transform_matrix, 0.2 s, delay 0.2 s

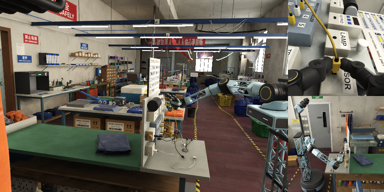R 727 -471 332, 59 81 8, -13 0 99, 7, tips 0 -16 175, 30 95 176, 0 14 178, -30 94 177. Base. Camera 876 1412 702, 4 -99 -15, -100 -5 3
matrix: -0.800 -0.127 0.587 0.727 0.592 -0.002 0.806 -0.471 -0.101 0.992 0.077 0.332; gripper: 0.007; thumb: 0.000 -0.016 0.175; index: 0.030 0.095 0.176; middle: 0.000 0.014 0.178; ring: -0.030 0.094 0.177
base: 0.000 0.000 0.000

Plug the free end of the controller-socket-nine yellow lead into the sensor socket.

matrix: -0.800 -0.127 0.586 0.736 0.591 -0.003 0.807 -0.472 -0.101 0.992 0.078 0.332; gripper: 0.000; thumb: 0.000 0.005 0.165; middle: 0.000 -0.020 0.160; ring: -0.030 0.095 0.176
